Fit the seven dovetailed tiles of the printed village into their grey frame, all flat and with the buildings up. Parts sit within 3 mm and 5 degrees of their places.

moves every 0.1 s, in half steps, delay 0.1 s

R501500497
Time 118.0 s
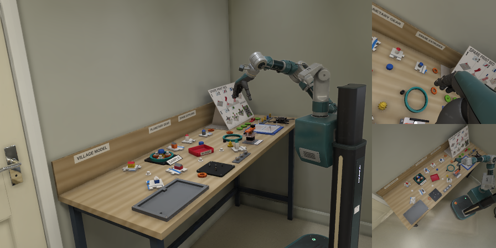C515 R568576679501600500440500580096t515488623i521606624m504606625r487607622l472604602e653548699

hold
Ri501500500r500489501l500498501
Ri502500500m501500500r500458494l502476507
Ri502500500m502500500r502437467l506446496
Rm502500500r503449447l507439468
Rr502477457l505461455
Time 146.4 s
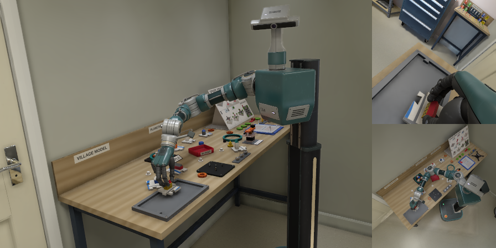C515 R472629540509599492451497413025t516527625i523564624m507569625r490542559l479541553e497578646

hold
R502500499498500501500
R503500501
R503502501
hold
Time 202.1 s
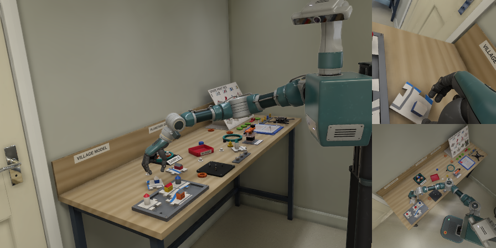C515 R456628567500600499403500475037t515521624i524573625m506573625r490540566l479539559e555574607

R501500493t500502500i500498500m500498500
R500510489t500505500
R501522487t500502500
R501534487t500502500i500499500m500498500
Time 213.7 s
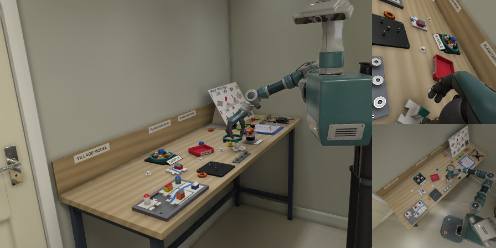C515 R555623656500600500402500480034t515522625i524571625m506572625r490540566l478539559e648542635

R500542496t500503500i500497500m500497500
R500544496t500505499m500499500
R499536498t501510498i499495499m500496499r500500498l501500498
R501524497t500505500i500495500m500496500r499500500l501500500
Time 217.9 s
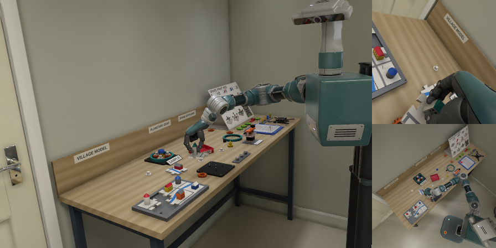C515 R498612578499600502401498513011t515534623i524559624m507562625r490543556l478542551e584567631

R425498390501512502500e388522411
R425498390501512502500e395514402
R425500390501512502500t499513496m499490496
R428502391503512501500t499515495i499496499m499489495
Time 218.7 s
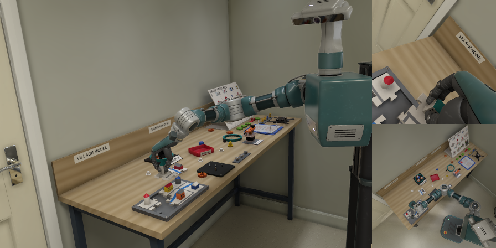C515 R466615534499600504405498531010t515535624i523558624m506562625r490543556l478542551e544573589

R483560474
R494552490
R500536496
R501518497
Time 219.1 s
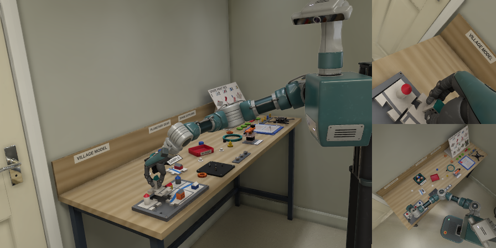C515 R461626527499600505406497533010t515535624i523558624m506562625r490543556l478542551e541577580

R501506497
R502504499
hold
hold
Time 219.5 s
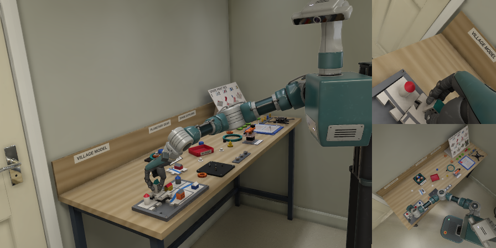C515 R461629527498600504406497533010t515535624i523558624m506562625r490543556l478542551e542579579

hold
hold
hold
R504500498
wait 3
R502500499498502501500
R502502499498504501500
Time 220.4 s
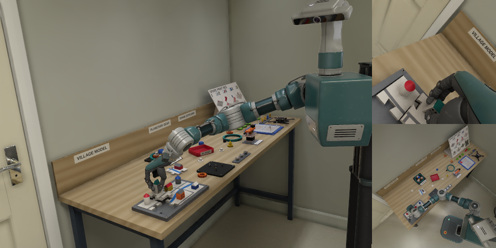C515 R461629527498600504406497534010t515535624i523558624m506562625r490543556l478542551e542579580

R502506499
R501506497
R501506497
R501506497m500487494
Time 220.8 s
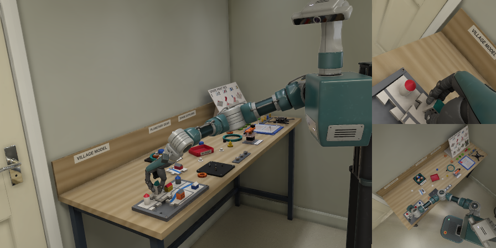C515 R461631527498600503406497535010t515535624i523558624m506562625r490543556l478542551e542580579

hold
R504502498
hold
hold
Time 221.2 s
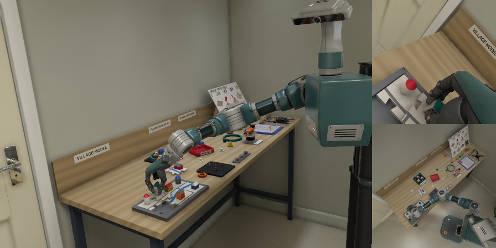C515 R461632527498600503406497535010t515535624i524558624m507562625r490543556l478542551e542580579

hold
R501502497
R501504497
R501506497
R501506497
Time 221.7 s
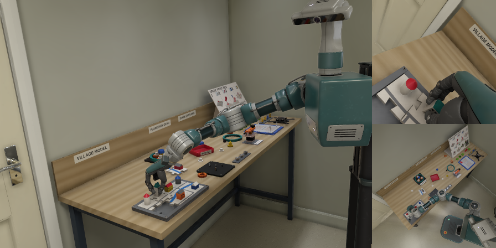C515 R461632527498600503406497535011t515534624i524558624m507562625r490543556l478542551e543581579

R502506499
R504504498t499512496i499497499m499490496
Rt500504499i500499500m500497499
Rt500499500i500501500m500501500
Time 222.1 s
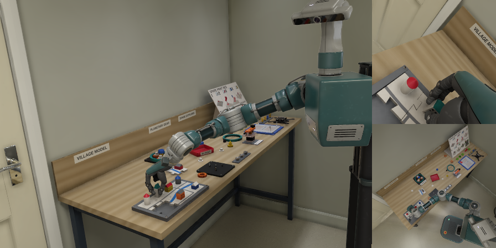C515 R461634527498600503406497535012t515534624i524559625m506562625r490543556l478542551e543581579

Rt500499500i500501500
Rt500498500i500502500m500502500
Rt500498500i500503500m500502500
Rt500494500i500506500m500505500r500499501l500499501
Ri500508500r500497503
Ri500506501r500498506l500499504
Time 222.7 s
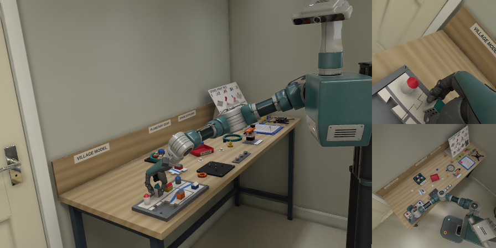C515 R461634527498600503406497535021t515529624i524564625m506567625r490542557l478541551e543581579

Ri500503501m499500500l501497505
R501498497m500499500r500500503l501498506
R501494497r500500502
R501484497r500500502l500501503
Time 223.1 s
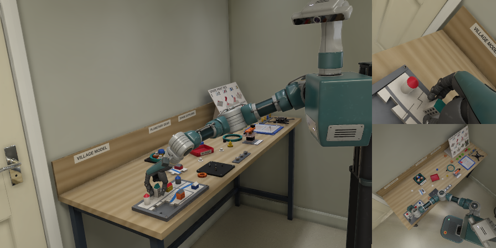C515 R461634528498600503406497535027t515527624i524568626m506568625r490540562l478539556e543581579

R502466499r500500502l500500502
R503450501498498501500t500496500i500503500m500503500r500500502
R505446511498494501500t500493500i500506500m500506500r500500502e497472525
R509452527500486500500i500505500
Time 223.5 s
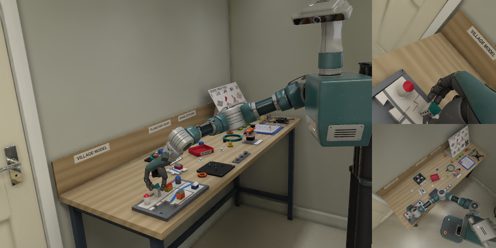C515 R461628528498600503406497534028t515526624i524569626m506568625r490540564l478539559e542579580

R515468552500474500500
R520486576499460498500
R526496602499448498500
R530498615499442498500e573484615
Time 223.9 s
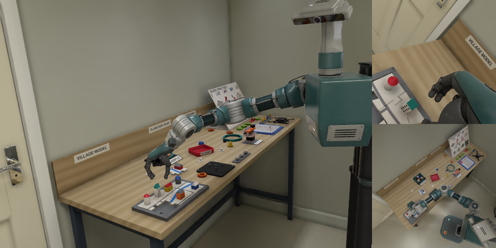C515 R464621541498600502401498512039t515520624i524574626m506574625r490540566l478539559e551575601

R531500624499438498500e578476607
R531498624499436498500
R529498620499438498500
R530498615499440498500
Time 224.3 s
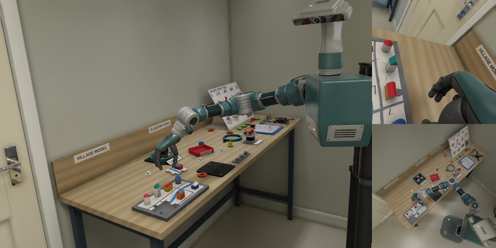C515 R471621567498600501405499467039t515520624i524574626m506574625r490540566l478539559e566570620

R528500612499442498500
R527502608499442498500
R526510591499450498500
R521520567499460498500
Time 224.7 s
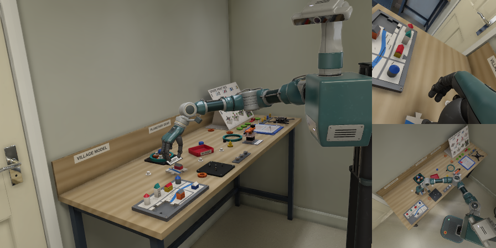C515 R476621591499600500426499432039t515520624i524574626m506574625r490540566l478539559e573570624

R515530542502474499500
R508536519502488499500
R504528505500496500500
R503516501500498500500
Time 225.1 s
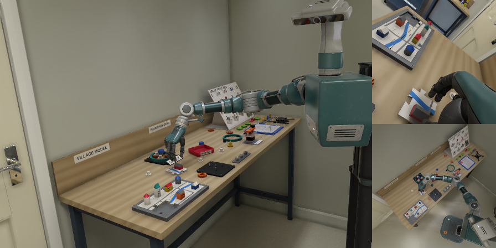C515 R478628599500600500438500422039t515520624i524574626m506574625r490540566l478539559e572573623

R502506499
hold
hold
hold
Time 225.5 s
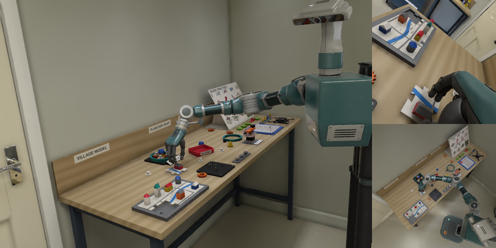C515 R478629599500600500438500421039t515520624i524574626m506574625r490540566l478539559e572574623

hold
Rt500502501i500499500m500499500
R502508495t500504500i500497500m500498500
R501518493t500502500
R502528495t500503500m500498500
R503532497t500508499i499496499m500496499r500500498l501501498
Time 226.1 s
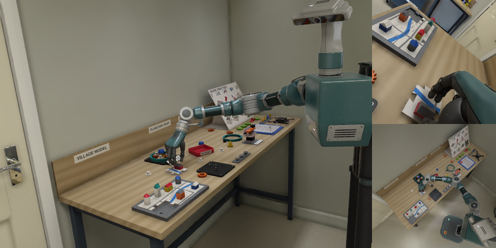C515 R478633599500600500438500421034t515523624i524571626m506572625r490540566l478539559e572575622

R503526497t500504500i500495500m500495500r500500501l501500500e495506493
R501514497t500504500i500495500m500495500r500500501
R502504499t500502500i500496500m500496500l500500501
Rt500503500i500495500m500495500
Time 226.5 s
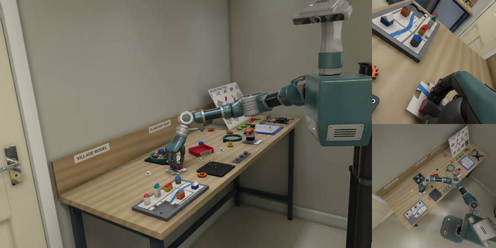C515 R478637599500600500438500421023t515528624i524566625m506566625r490540566l479539559e572576621

Rt500503500m500495500
Rt500504499i500499499m500499499
R501500497t501512497i499496498m500497498r500500497l500500498
Rt502519494i499493498m499494497
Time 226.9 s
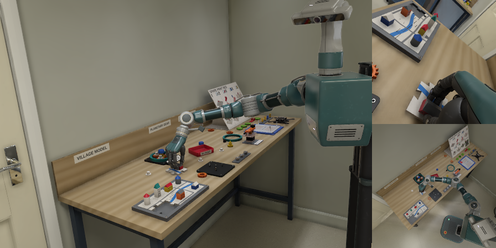C515 R478637599500600500438500421020t515529624i524564625m507564625r490540566l479539559e572576621

R501494497i499491498m499492497r500500497l501500497
R503488497t501518494i499490497m499491496r500500497
R503478497i498489497m500490497r500500497l501501498
R502472499r500500497l500500498
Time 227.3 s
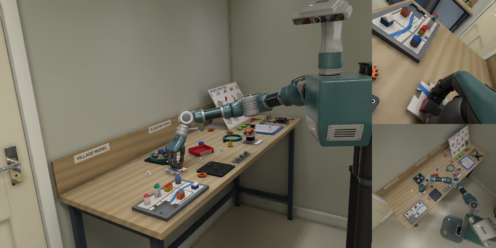C515 R478635598500600500438500421018t515531624i524563625m506564625r490540562l479539556e572575622

R502474499r500500497l500500498
R501482497
Rt502518494i499490497r500501497l500501498
hold
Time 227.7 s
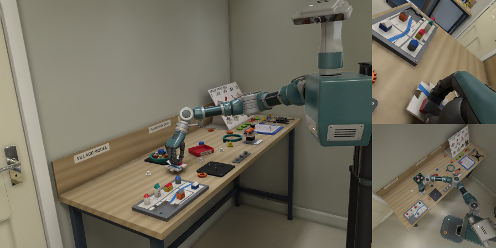C515 R478632599500600500438500421018t515531624i523563625m507563625r490540559l479540554e572574622

hold
R503492497500502500500m499491496r499501499l500501498
R503482492500504500500
R502458478500510500500
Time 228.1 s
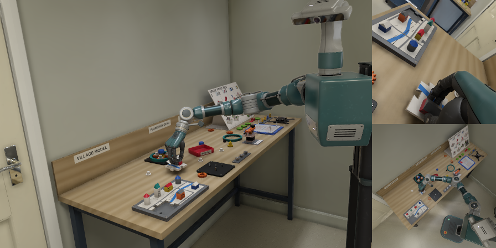C515 R478630598500600500437500422018t515530624i523563625m506563625r490542557l478541551e572573623

R500438457500518500500r500501499
R496422426501532502500
R496422400501544502500e495462509
R495440381500552500500e483474496
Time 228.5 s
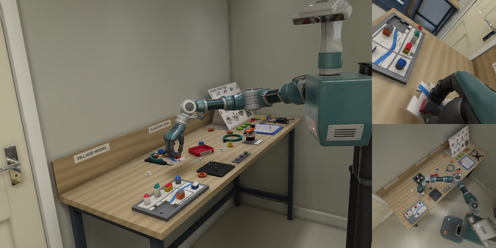C515 R478618587499600500425500434018t515530624i523563625m506563625r490542556l478541551e574570625

R496462374500556500500e467502477
R496482368498560501500e450520458
R493492365499564503500
R493498360499566503500
